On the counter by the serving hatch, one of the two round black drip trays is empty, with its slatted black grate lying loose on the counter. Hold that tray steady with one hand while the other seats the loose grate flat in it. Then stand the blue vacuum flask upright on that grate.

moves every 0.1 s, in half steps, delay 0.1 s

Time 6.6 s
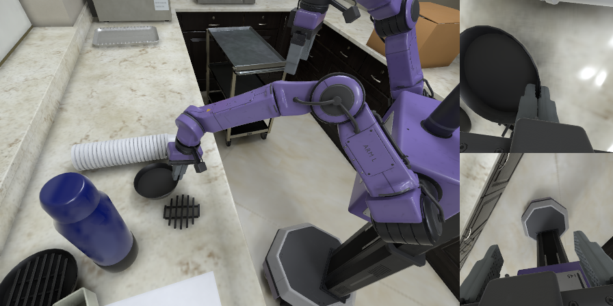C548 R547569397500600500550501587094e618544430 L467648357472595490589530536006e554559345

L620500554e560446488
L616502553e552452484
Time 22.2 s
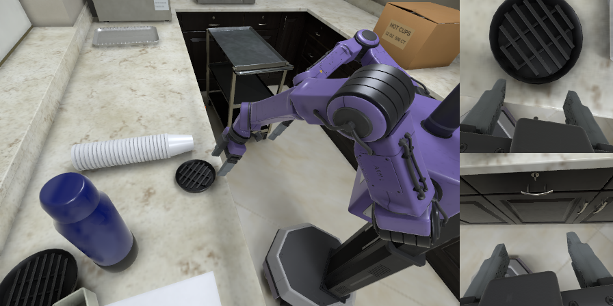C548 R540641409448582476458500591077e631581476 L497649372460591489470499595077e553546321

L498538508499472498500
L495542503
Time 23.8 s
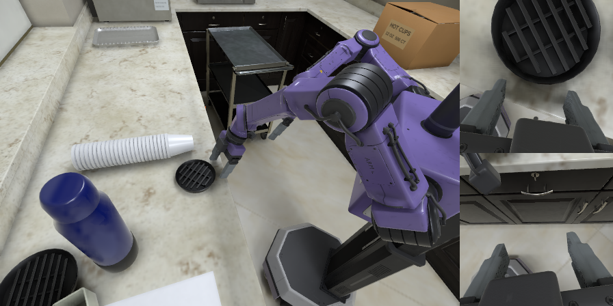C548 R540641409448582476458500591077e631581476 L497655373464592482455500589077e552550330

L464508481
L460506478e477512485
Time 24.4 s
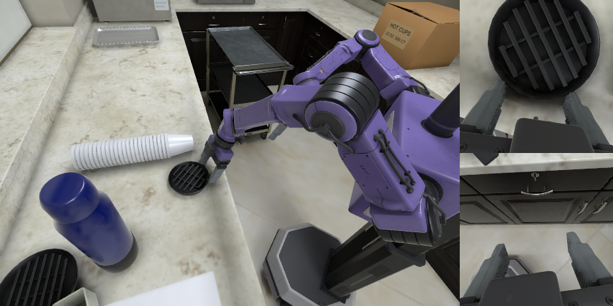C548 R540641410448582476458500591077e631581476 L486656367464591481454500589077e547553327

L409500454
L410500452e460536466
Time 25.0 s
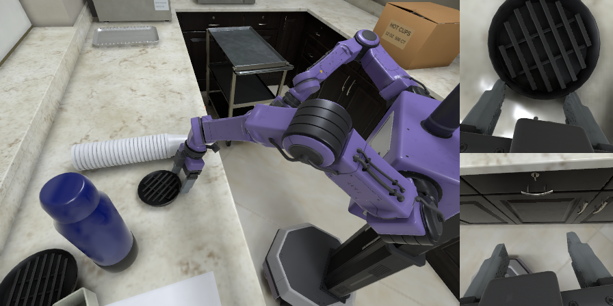C548 R540641409448582476458500591077e631581476 L464656356464591481454500589077e538561320

L410500452
L412498452
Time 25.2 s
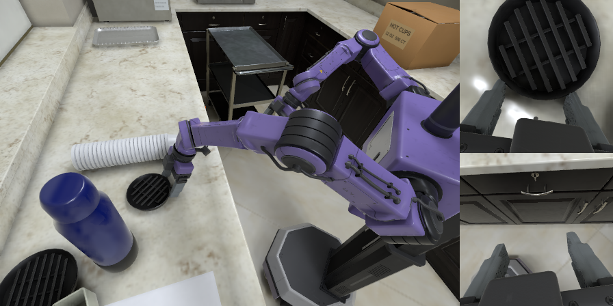C548 R540641409448582476458500591077e631581476 L457656352464591481454500589077e535564318

L420500459
L429500463
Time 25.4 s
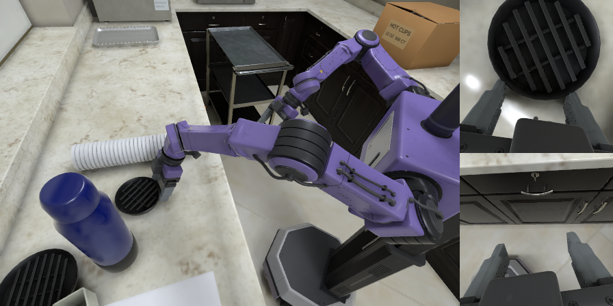C548 R540641409448582476458500591077e631581476 L449656348464591481454500589077e532569316

L444500472
L460498478e486532492
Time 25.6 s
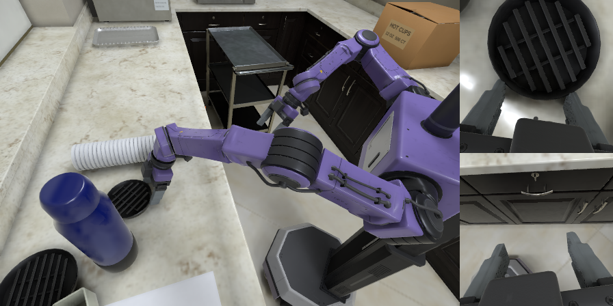C548 R540641409448582476458500591077e631581476 L444657345464591481454500589077e530573316

R500500500 L493490496e496502491
L523478508499500502500
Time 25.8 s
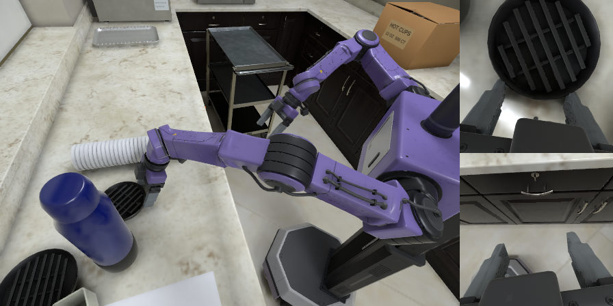C548 R540641409448582476458500591077e631581476 L440657344464591481454500589077e529576316

L538454505498500506500
L539432488495502511500
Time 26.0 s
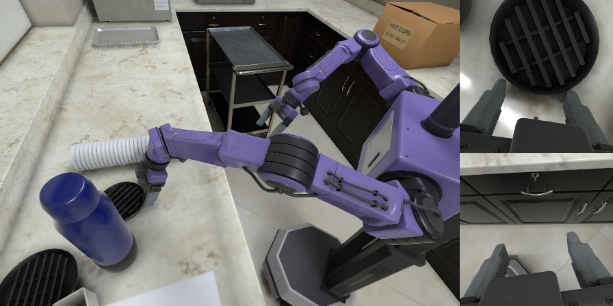C548 R540641409448582476458500591077e631581476 L442655344463591481455500589077e529575315

L528406466493502517500
L518390449490504520517e553414461
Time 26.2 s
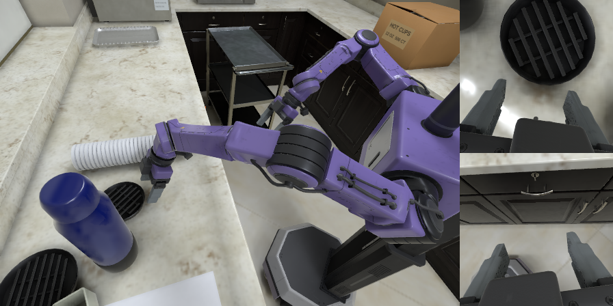C548 R540641410448582476458500591077e631581476 L445649344460590480455499589077e532569313

L512380437489504524500e556418456
L511376432487504523500e561424453
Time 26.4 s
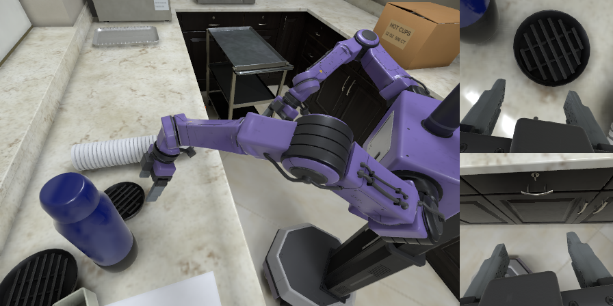C548 R540641409448582476458500591077e631581476 L447640339454586479456499590093e536561310

L510374434487502523500e562428455
L510374434487502523500e564436458
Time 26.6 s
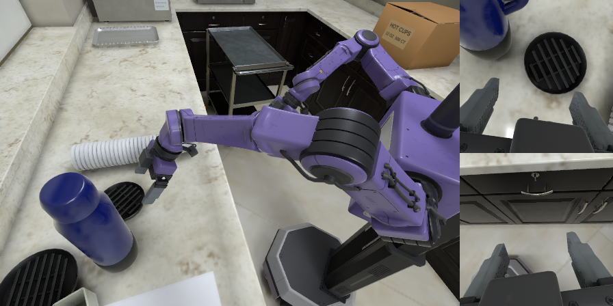C548 R540641409448582476458500591077e631582476 L447630334448582477457499590094e541555306

L510374436487502525500e566442458
L508374434489504526500
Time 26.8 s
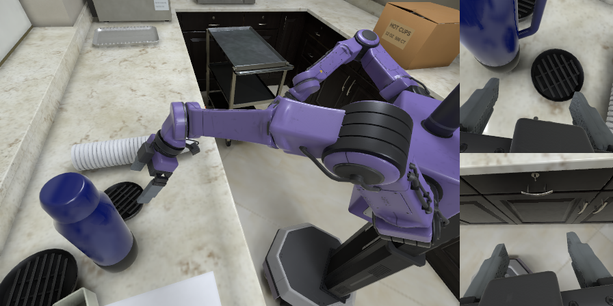C548 R540641409448582476458500591077e631581476 L448619329442578474458499591094e546549302

L508374434489504526500
L510372434489504524500
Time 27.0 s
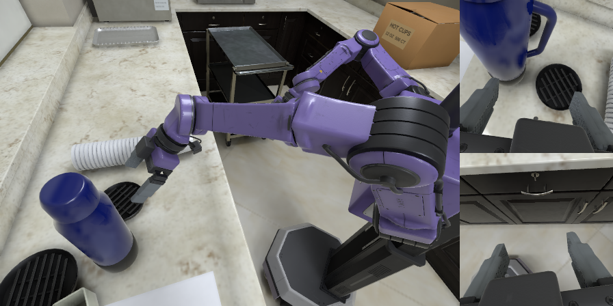C548 R540641409448582476458500591077e631581476 L449609323436572473460499591094e551545299

L510374434487502523500e565468460
L509378438487502523500e565470475
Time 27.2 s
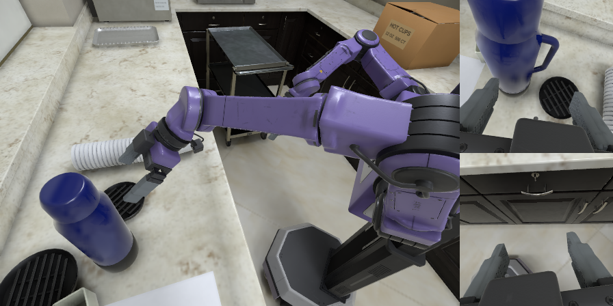C548 R540641409448582476458500591077e631581476 L450599318431567472461499592094e557541295

L500398440488502520500e571462535
L490416445491502518500e563464565
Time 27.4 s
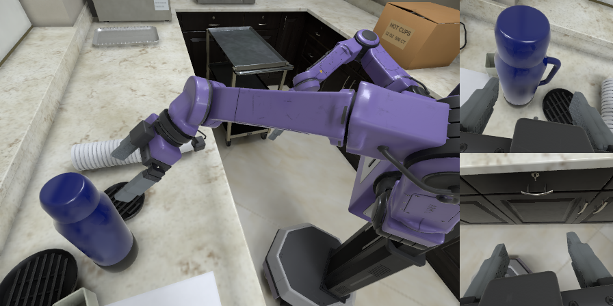C548 R540641409448582476458500591077e631581476 L450589313427561470462499592094e563538292

L481436451493502517500e543474570
L471464463494502513500e511492541
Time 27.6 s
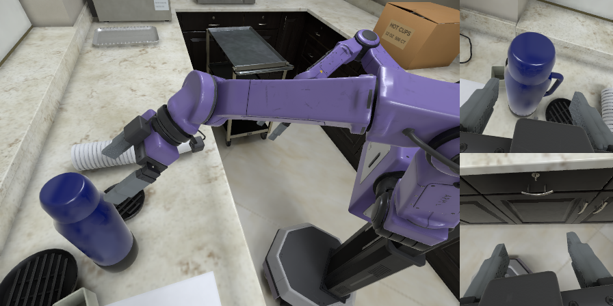C548 R540641409448582476458500591077e631581476 L450582308424557469462500593094e568535297

L467492470
L474508480
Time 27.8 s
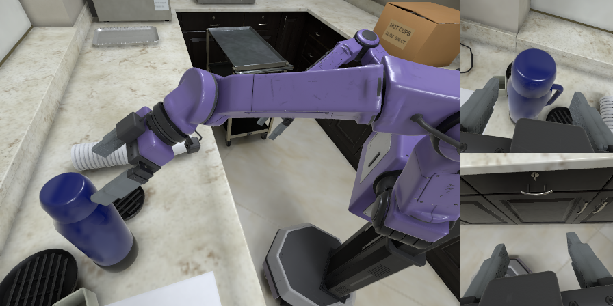C548 R540641410448582476458500591077e631581476 L447579305421553469463500593094e570534301

hold
L496502499
